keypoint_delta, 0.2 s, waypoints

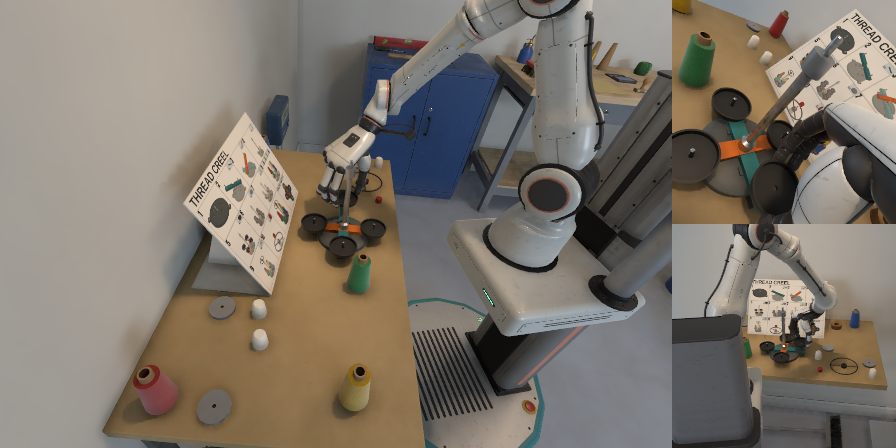R 72 579 781, 0 100 0, -78 0 -62, 69, tips 21 19 177, 34 109 178, 9 109 178, -14 61 80, -31 60 72. Base. Camera 666, 5 66 75, 100 -8 0

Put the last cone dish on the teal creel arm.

R500504500489499491512499509t500511499i499495500m500495499r500500500l501500500 B500500500
